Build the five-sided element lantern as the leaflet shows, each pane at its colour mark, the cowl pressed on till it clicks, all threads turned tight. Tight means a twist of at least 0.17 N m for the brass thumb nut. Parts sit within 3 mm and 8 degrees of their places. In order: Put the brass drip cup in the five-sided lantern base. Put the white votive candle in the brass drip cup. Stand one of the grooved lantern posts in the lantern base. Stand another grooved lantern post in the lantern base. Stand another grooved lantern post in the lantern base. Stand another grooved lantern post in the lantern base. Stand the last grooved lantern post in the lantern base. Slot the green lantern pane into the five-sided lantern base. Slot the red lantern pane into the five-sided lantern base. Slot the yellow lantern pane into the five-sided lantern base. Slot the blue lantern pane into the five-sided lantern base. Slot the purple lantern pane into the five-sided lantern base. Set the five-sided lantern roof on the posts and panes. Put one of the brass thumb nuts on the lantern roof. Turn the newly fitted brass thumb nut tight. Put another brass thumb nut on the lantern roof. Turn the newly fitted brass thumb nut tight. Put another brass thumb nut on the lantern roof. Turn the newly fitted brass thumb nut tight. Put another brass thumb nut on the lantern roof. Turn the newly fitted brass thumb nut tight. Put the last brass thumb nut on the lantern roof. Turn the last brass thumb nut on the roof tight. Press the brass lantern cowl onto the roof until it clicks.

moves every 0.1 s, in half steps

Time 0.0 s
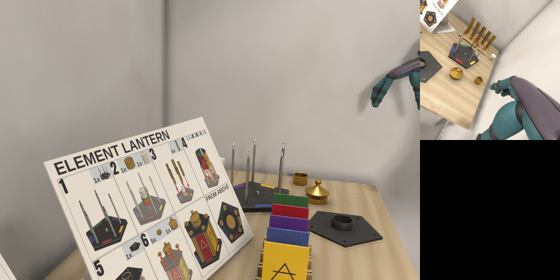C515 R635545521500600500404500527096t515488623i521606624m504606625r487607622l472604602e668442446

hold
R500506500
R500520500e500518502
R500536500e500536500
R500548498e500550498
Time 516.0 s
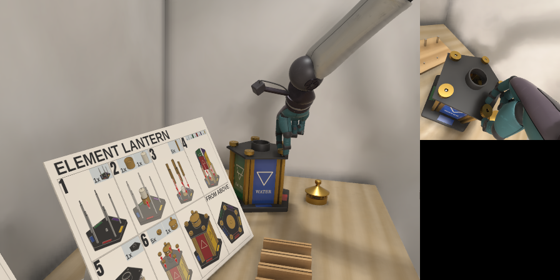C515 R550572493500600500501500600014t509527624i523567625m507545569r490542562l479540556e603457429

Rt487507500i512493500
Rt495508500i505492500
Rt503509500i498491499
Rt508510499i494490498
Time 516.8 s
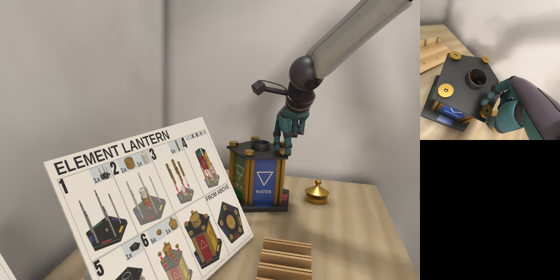C515 R550572493500600500501500600003t505534625i527560626m507545569r490542562l479540556e603457429

Rt510507498i493493497
Rt511507497i493493496
Rt511509497i494492496
Rt510510497i496491497
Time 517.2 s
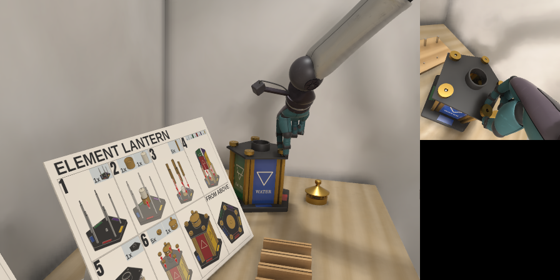C515 R550572493500600500501500600009t512530624i519563625m507545569r490542562l479540556e603457429

Rt508511497i497490497
Rt504501500i498500500
Rt502498500i498502500
Rt502497499i499504499
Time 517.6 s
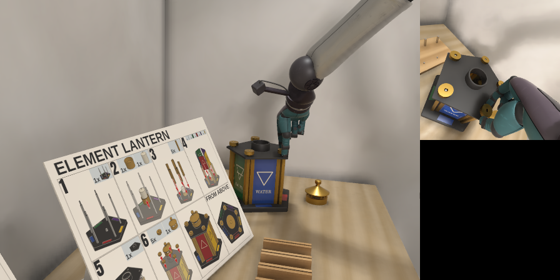C515 R550572493500600500501500600012t516528625i515565625m507545569r490542562l479540556e603457429

Rt499498499i502503499
Rt492500499i507501500
Rt486503500i513497501
Rt485507500i513493500
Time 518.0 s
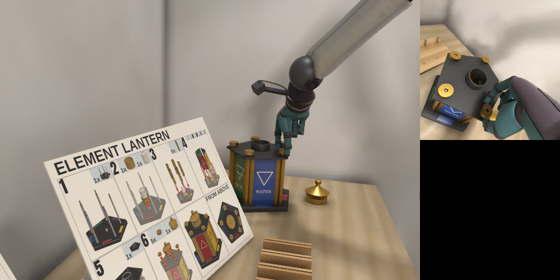C515 R550572493500600500501500600013t509527624i523567625m507545569r490542562l479540556e603457429

Rt492508500i508492499
Rt500509500i500492499
Rt506510499i495491498
Rt508509499i494490498
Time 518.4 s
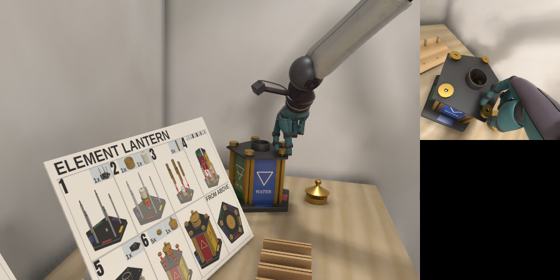C515 R550572493500600500501500600001t502536624i529558625m507545569r490542562l479540556e603457429

Rt509506500i495492498
Rt509505499i495493497
Rt510505499i495493497
Rt510506498i494493497
